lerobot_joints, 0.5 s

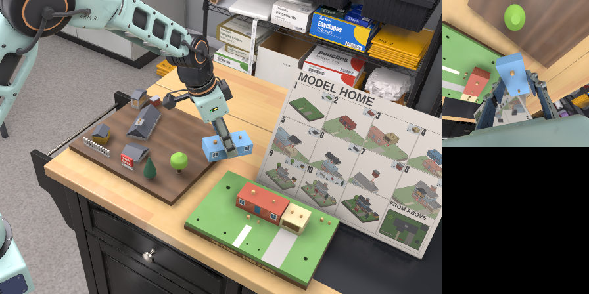R joints 15 28 21 104 -30 33 42, 605 -14 123, 35 -9 -93, 28 96 1, 53. Torso joints 419. Base. Camera 53 -676 865, 47 58 -66, 81 -59 6
{"j1.pos": 15.5, "j2.pos": 27.9, "j3.pos": 21.4, "j4.pos": 104.3, "j5.pos": -30.4, "j6.pos": 32.6, "j7.pos": 42.0, "grip.pos": 39, "t1.pos": 419.1, "forward.pos": 0.0, "left.pos": 0.0, "turn_left.pos": 0.0}

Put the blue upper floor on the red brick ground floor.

{"j1.pos": 10.1, "j2.pos": 31.0, "j3.pos": 7.0, "j4.pos": 97.1, "j5.pos": -29.1, "j6.pos": 41.0, "j7.pos": 67.4, "grip.pos": 31, "t1.pos": 419.2, "forward.pos": 0.0, "left.pos": 0.0, "turn_left.pos": 0.0}
